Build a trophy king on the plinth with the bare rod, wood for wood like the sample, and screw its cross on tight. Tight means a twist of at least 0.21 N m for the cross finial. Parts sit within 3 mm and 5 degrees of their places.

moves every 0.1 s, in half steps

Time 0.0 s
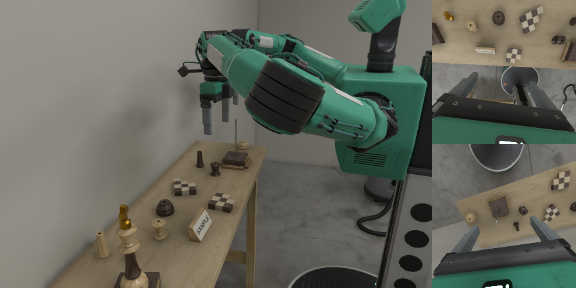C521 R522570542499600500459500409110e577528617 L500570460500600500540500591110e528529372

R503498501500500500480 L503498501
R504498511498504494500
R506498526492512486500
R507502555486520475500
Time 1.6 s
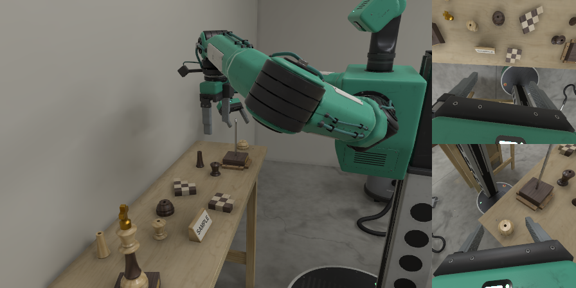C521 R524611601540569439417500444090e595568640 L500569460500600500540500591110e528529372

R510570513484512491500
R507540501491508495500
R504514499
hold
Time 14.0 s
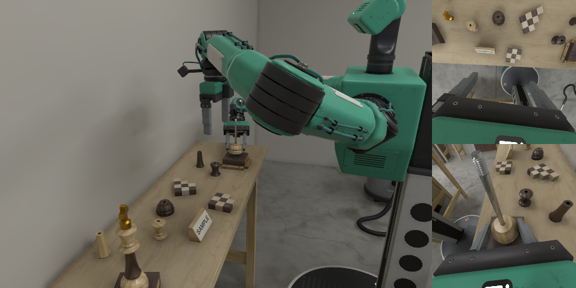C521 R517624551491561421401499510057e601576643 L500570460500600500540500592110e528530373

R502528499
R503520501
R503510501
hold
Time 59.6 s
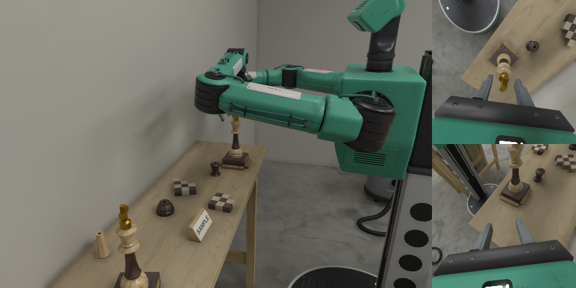C521 R512605600528571435409500460050e590564637 L517587554499600500405499468047e499545463

L501498497502392499500
L501498497502384499500e503486501
L501498497500382500500
L501498497500384500500e504480500
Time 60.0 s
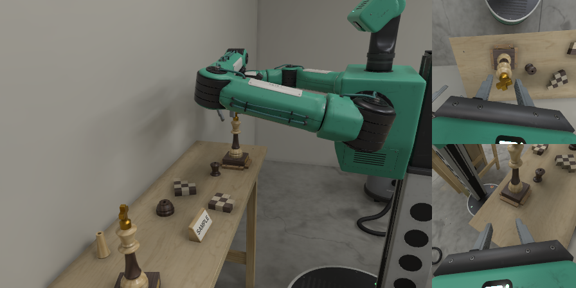C521 R512605600528571435409500460050e590564637 L517587554499600501460500408047e499542463

L501498497502384499500
L501498497502384499500
L501498497500384500500e504484500
L501498497500384500500
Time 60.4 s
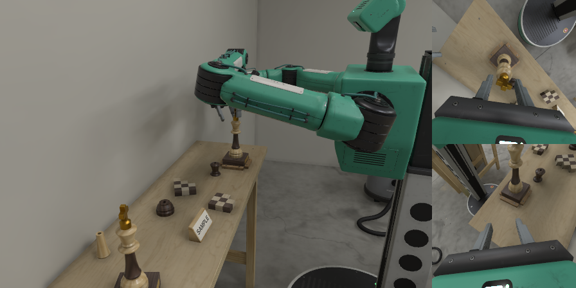C521 R512605600528571435409500460050e590564637 L517587554499600501543501410047e500538462

L501496497500382500500e506476500
L500498496502382499500
L501498497502384499500e506480500
L500500496500384500500
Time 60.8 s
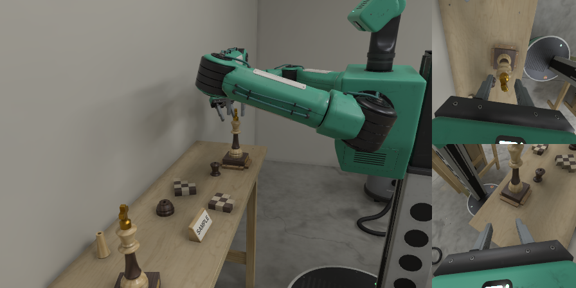C521 R512605600528571435409500460050e590564637 L517587554499600501596501474047e502533462

L501496497500384500500e509474501
L501498497502384499500
L501498497502384499500e511474500
L500498496502382499500
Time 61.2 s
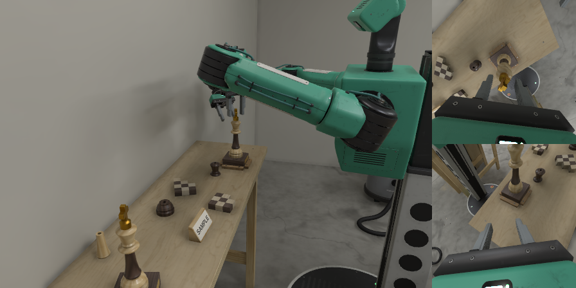C521 R512605600528571435409500460050e590564637 L517587554499600501583500556047e504527461

L501496497500384500500
L501498497500384500500e512472504
L501498497502384499500
L503498497502382499500e516470502
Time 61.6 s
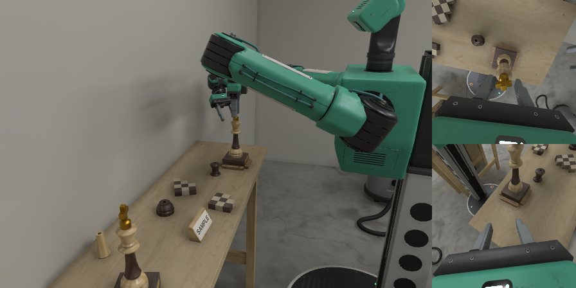C521 R512605600528571435409500460050e590564637 L517587554499600501512499599047e507521462

L502500495500382500500
L501498497500384500500e520468507
L501498497503388501500
L501498497503402501500
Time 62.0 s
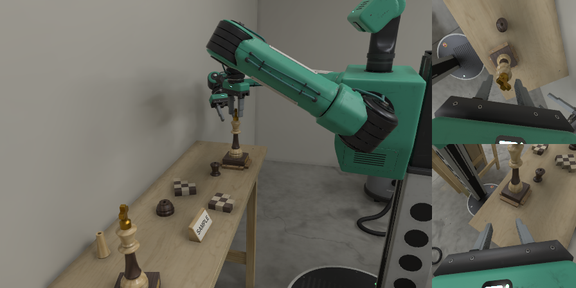C521 R512605600528571435409500460050e590564637 L517587554499600501433499574047e511513462

L500498496500424500500e514480507
L501498497500456500500
L501498497
hold
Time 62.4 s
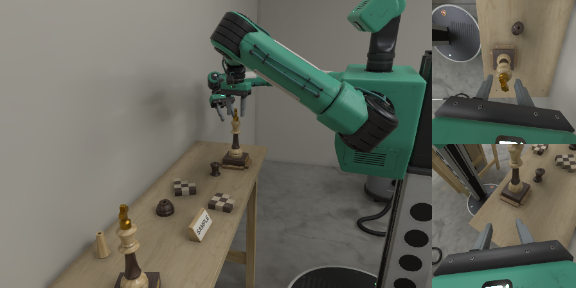C521 R512605600528571435409500460050e590564637 L517587554499600500411499545047e513510463

hold
L501498497500500500460
L501498497500500500460
L501498497500500500463
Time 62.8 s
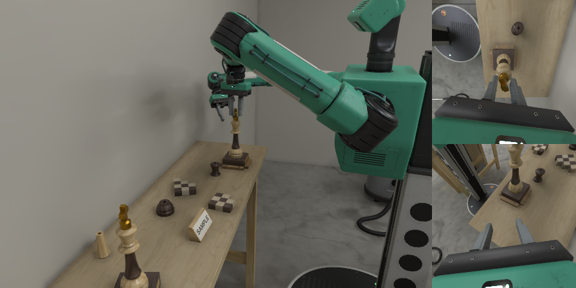C521 R512605600528571435409500460050e590564637 L517587554499600500411499545026e513510463

L501498497
L501498497502508499500
L501498497502534499500
L501498497500566500500
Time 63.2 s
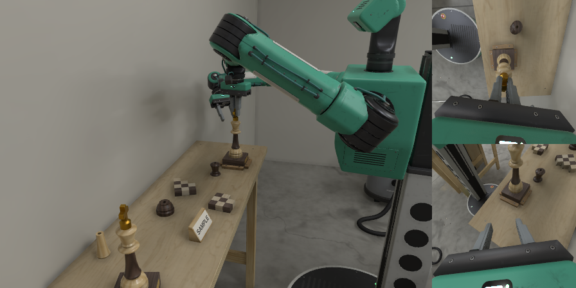C521 R512605600528571435409500460050e590564637 L517587554500600501416499555010e512511463

L501498497500592500500e480532499
L501498497500608500500
L501498497501616502500e480536499
L501498497500618500500
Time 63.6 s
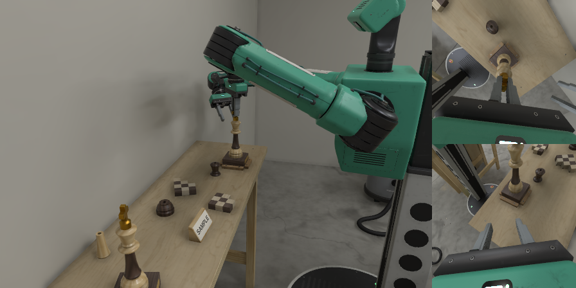C521 R512605600528571435409500460050e590564637 L517587554499600501476499597010e508518462

L501498497500618500500e484536502
L501498497500616500500
L501498497500616500500e484536504
L502498499500616500500
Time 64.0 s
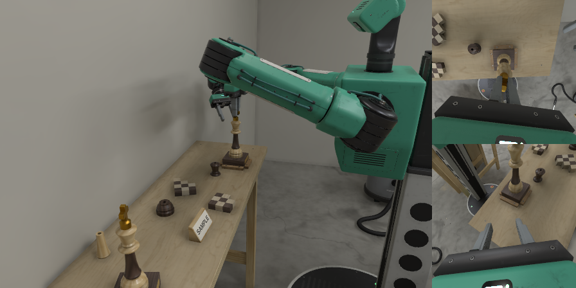C521 R512605600528571435409500460050e590564637 L517587554499600501558500581010e505525461

L501498497500616500500e489530504
L501498497500618500500
L501498497500618500500e491528504
L501498497501618502500
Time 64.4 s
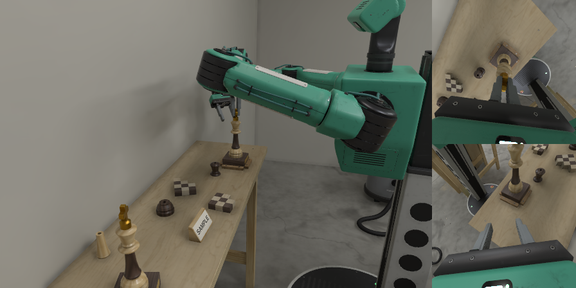C521 R512605600528571435409500460050e590564637 L517587554500600501600500508010e502531462

L503498497501616502500
L503498497499616503500e494524507
L501498497498618501500
L501498497498618501500e496520506
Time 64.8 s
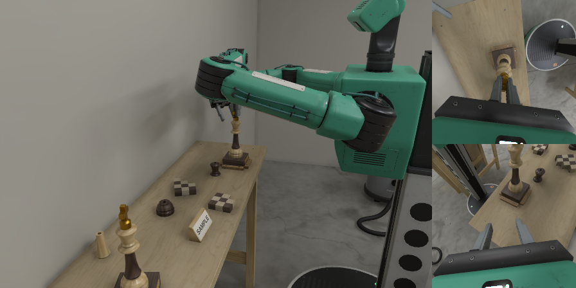C521 R512605600528571435409500460050e590564637 L517587554500600501579501438010e501537462

L501498497501616502500
L501498497501616502500e495522504
L501498497501618502500
L501498497501618502500e497516503
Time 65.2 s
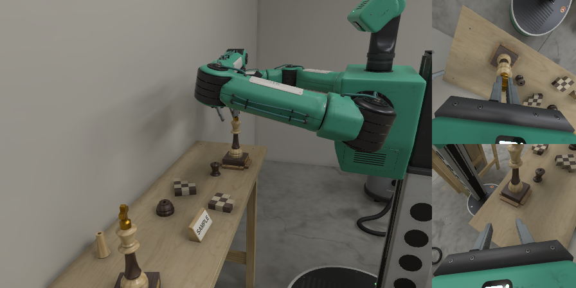C521 R512605600528571435409500460050e590564637 L517587554500600501493500400010e500541463

L501498497501618502500
L501498497501616502500
L501498497501616502500e498518505
L501498497500614500500
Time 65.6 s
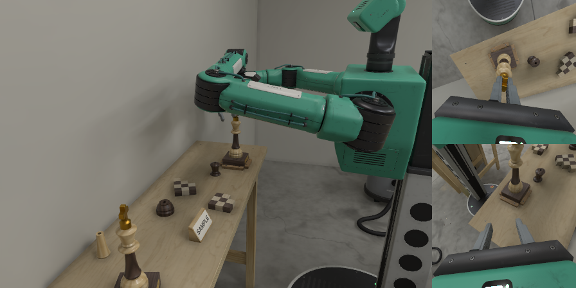C521 R512605600528571435409500460050e590564637 L517588554499600501420500440010e499545463

L501498497500600500500
L501498497501578502500e500508504
L501498497501542502500
L501498497500514500500
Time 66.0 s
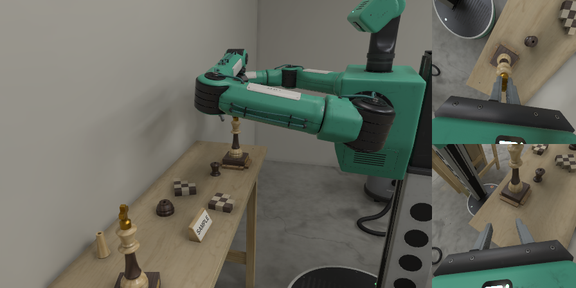C521 R512605600528571435409500460050e590564637 L517588554499600501400500492010e499546463

hold
hold
L501498497501500502537
hold
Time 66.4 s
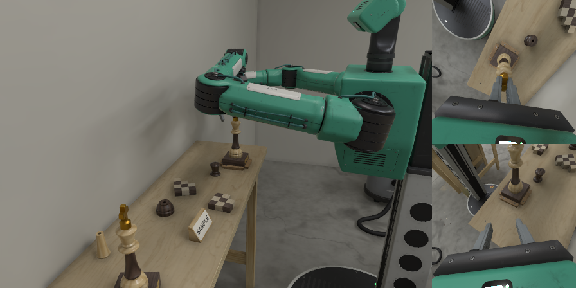C521 R512605600528571435409500460050e590564637 L517588554499600501400499493019e499546463

hold
hold
L503498497500492500500
L503498497500466500500
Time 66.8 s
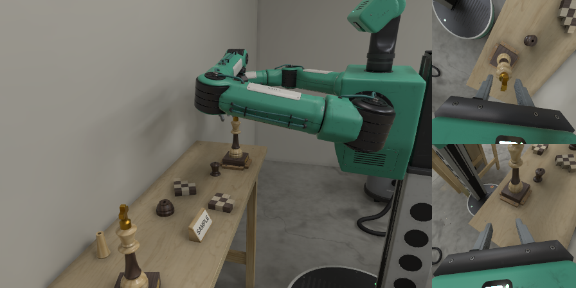C521 R512605600528571435409500460050e590564637 L517587554499600501400499491047e499546463

L501498497502436499500
L499498498502408499500e502488499
L501498497502392499500
L501496497500384500500
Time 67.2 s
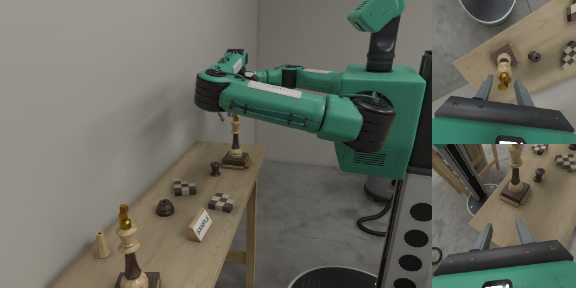C521 R512605600528571435409500460050e590564637 L517587554499600501424500435047e499544463

L501498497500382500500e503488503
L501498497502382499500
L501498497502384499500e503482497
L500498496500384500500
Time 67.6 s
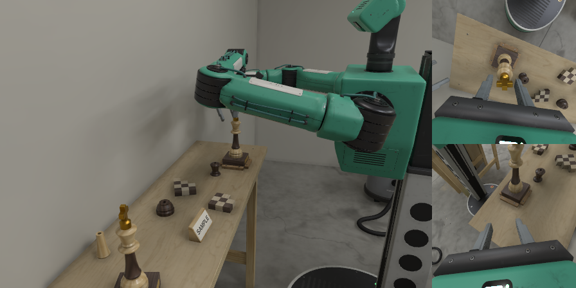C521 R512605600528571435409500460050e590564637 L517588554499600501500501400047e500541463

L501498497500384500500e505482502
L503500497502384499500
L501498497502384499500e506480498
L500498496500384500500
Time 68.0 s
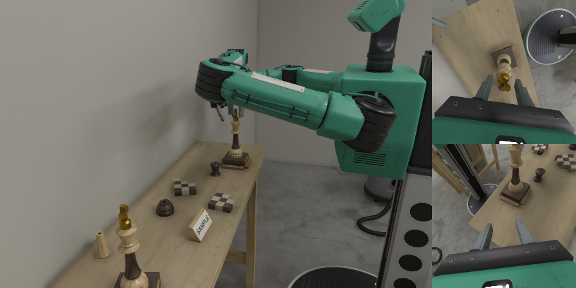C521 R512605600528571435409500460050e590564637 L517588554499600501576501435047e501536462

L501496497500382500500
L501498497502382499500e506478500
L501498497502384499500
L500498496500384500500e509476501
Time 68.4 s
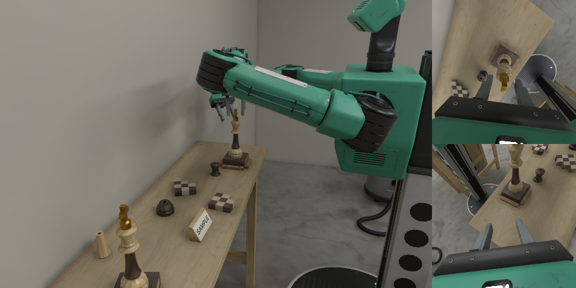C521 R512605600528571435409500460050e590564637 L517587554499600501599501515047e502531462

L501498497502384499500
L501498497502384499500e511472500
L501498497502384499500
L501498497500384500500
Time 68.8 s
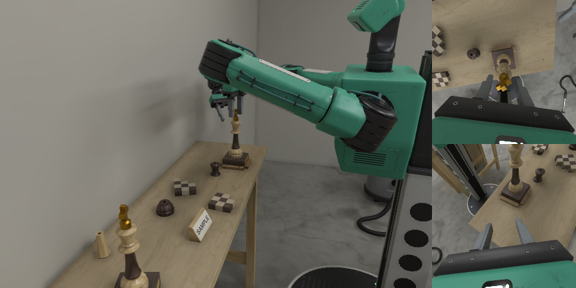C521 R512605600528571435409500460050e590564637 L517588554499600501553500585047e505525462

L501498497500382500500e512474504
L500498496502382499500
L503496497502384499500e516470502
L503498497502384499500
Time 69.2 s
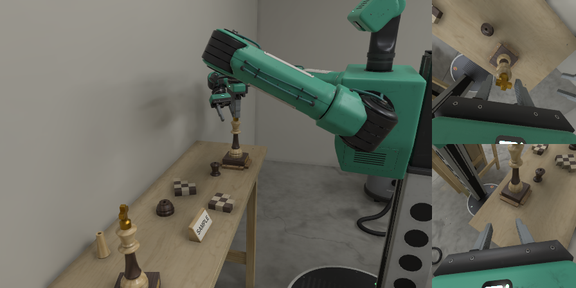C521 R512605600528571435409500460050e590564637 L517588554500600501470499595047e508518462

L501498497500388500500e520468507
L501498497500402500500
L501498497501424502500
L500498496500458500500
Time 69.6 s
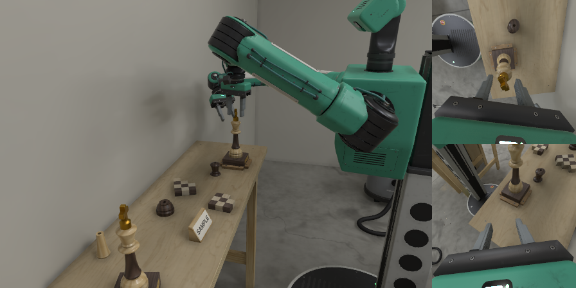C521 R512605600528571435409500460050e590564637 L517587554499600500418499557047e512512463

L501498497502486499500
hold
hold
L501498497500500500460
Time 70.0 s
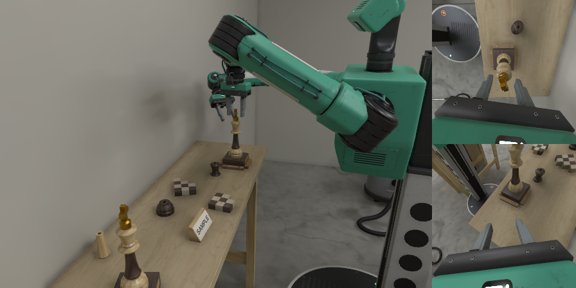C521 R512605600528571435409500460050e590564637 L517588554500600501412499547047e512512463

L500498496500500500460
L500498496500500500460
L501498497500500500478
hold
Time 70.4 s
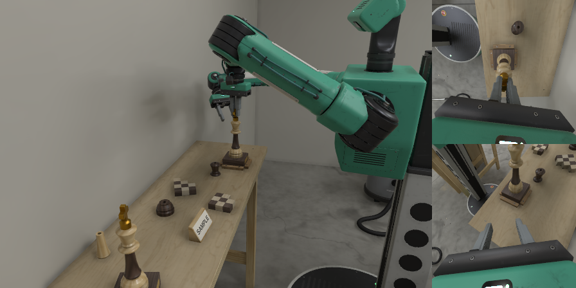C521 R512605600528571435409500460050e590564637 L517588554500600501412499547010e512512463

L501498497
L501498497501508502500
L501498497501534502500
L501498497500564500500e487520501
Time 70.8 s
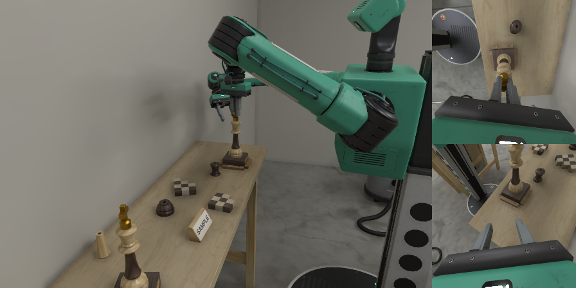C521 R512605600528571435409500460050e590564637 L517587554499600501414499551010e511513462

L501498497500592500500
L503498497500608500500
L503498497500616500500e480538499
L501498497500616500500
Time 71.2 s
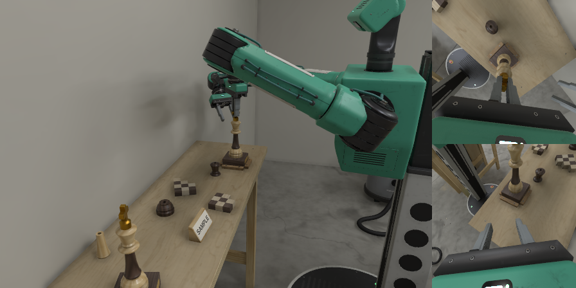C521 R512605600528571435409500460050e590564637 L517588554499600501477499597010e507519462

L501498497500616500500e484536502
L501498497500618500500
L501498497500618500500e487530501
L501498497500616500500
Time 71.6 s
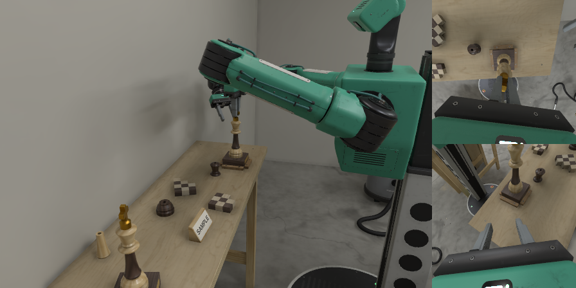C521 R512605600528571435409500460050e591564637 L517588554500600501559500580010e504526461

L503498497500616500500
L501498497501616502500e488532503
L501498497500616500500
L501498497498618501500e493526505
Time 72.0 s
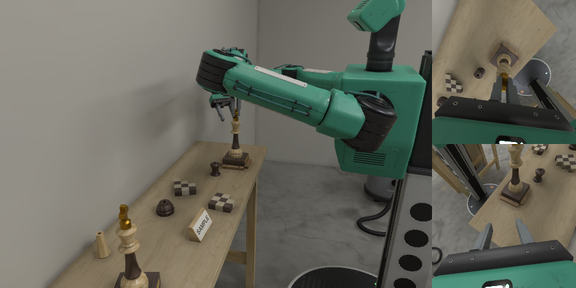C521 R512605600528571435409500460050e590564637 L517588554500600501598500519010e502532462

L501498497499618503500
L501498497501616502500e493524505
L501498497500616500500
L501498497501618502500e495522504
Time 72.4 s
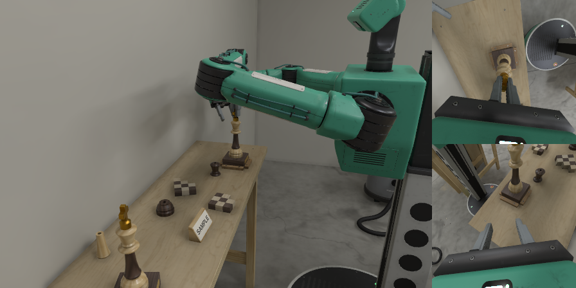C521 R512605600528571435409500460050e590564637 L517588554500600501571501429010e500537462

L501498497501618502500
L501498497501616502500e496522506
L501498497501616502500
L501498497501616502500e498516505
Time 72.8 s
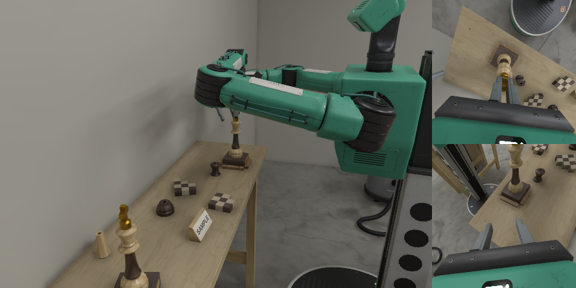C521 R512605600528571435409500460050e590564637 L517588554500600501493501400010e500542462

L501498497501618502500
L502498499501618502500
L502498499501616502500e498516505
L501498497501612502500
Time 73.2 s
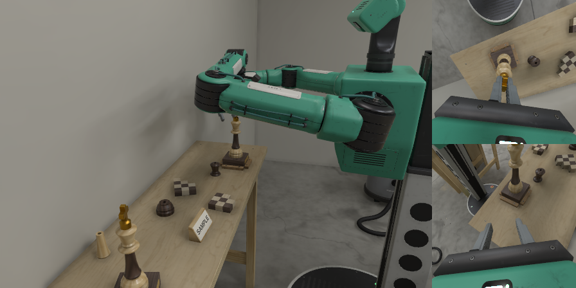C521 R512605600528571435409500460050e590564637 L517588554500600500426500432010e499545463

L501498497501598502500
L501498497500578500500e499510503
L501498497500544500500
hold
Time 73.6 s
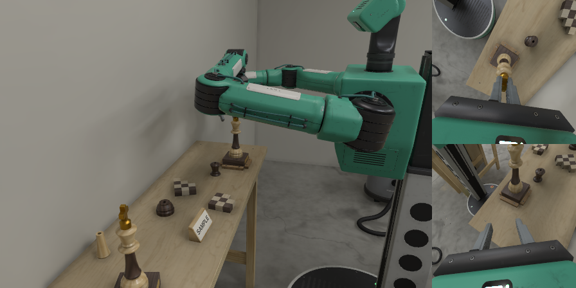C521 R512605600528571435409500460050e590564637 L517588554500600501400500493010e499547464

hold
L501498497500500500537
hold
hold
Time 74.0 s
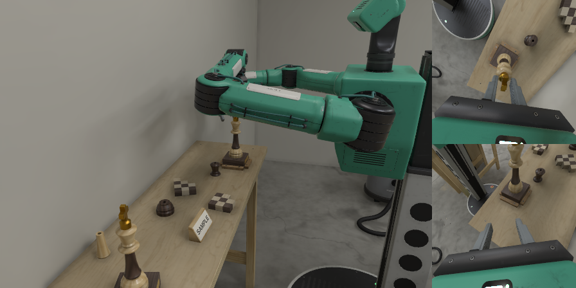C521 R512605600528571435409500460050e590564637 L517588554500600501400500494037e499547464

hold
hold
L501498497501480502500
L501498497501450502500
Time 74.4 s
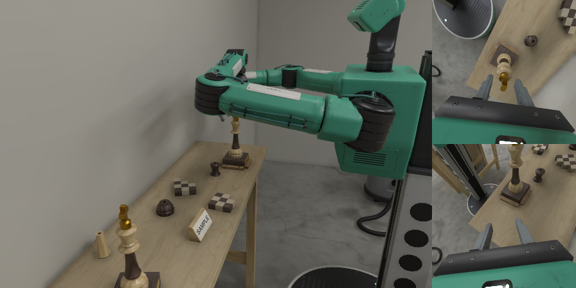C521 R512605600528571435409500460050e590564637 L517588554499600501401499488047e499546464

L501498497502420499500
L501498497502398499500e501490497
L500498496500386500500
L501496497500384500500e504482499
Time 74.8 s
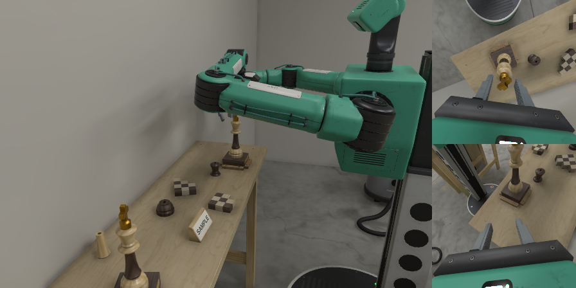C521 R512605600528571435409500460050e590564637 L517588554499600501424500435047e499544463

L501498497502384499500
L501498497502382499500e504482499
L501498497500382500500
L501498497500382500500
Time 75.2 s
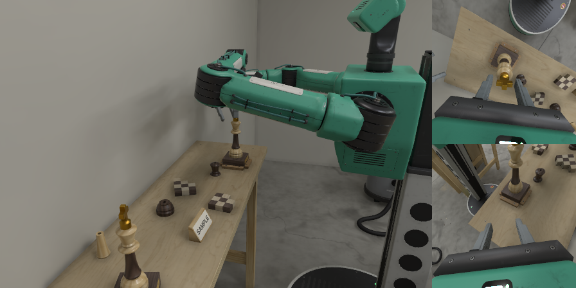C521 R512605600528571435409500460050e590564637 L517588554499600501500501400047e500540463

L503498497502384499500e504484499
L500498496502384499500
L500498496500394500500
L501500497500410500500e505484502
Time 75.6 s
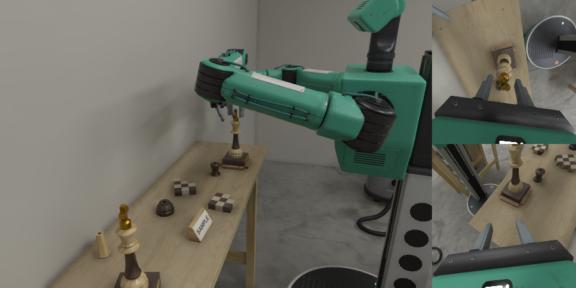C521 R512605600528571435409500460050e590564637 L517588554499600501581501441047e501537462

L502498499500440500500
L501496497500474500500
hold
hold
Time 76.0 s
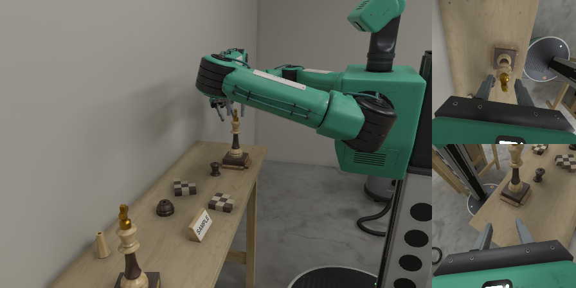C521 R512605600528571435409500460050e590564637 L517588554499600500594501465047e501534462

L503498497500500500460
L503498497500500500460
L501498497500500500460
L501498497502500499474
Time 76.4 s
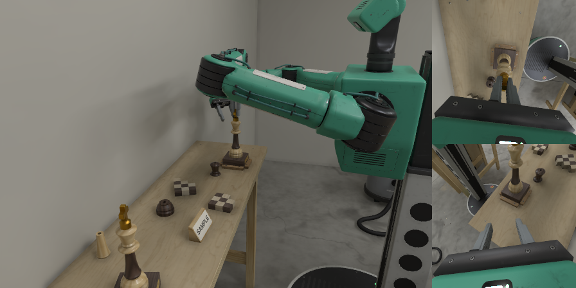C521 R512605600528571435409500460050e590564637 L517588554500600500594501466010e501534462

hold
L501500497501500502500
hold
L501498497500516500500
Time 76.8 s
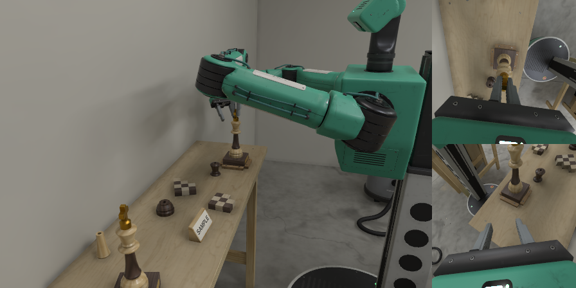C521 R512605600528571435409500460050e590564637 L517588554500600501593501464010e501535462

L501498497500540500500
L501498497501564502500
L501500497501580502500e497514503
L501500497500586500500
